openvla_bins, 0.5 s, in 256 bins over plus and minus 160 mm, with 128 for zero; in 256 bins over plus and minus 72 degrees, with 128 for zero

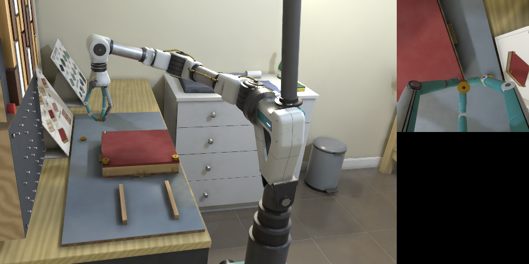R -399 -57 1565, -7 90 43, -82 -30 48, 19, tips 0 -14 198, 13 8 199, -16 9 199. Base. Camera 784, 7 -90 -43

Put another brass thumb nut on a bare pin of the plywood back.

134 129 134 129 117 123 6 128 124 129 133 130 130 124 131 129 128 128 128
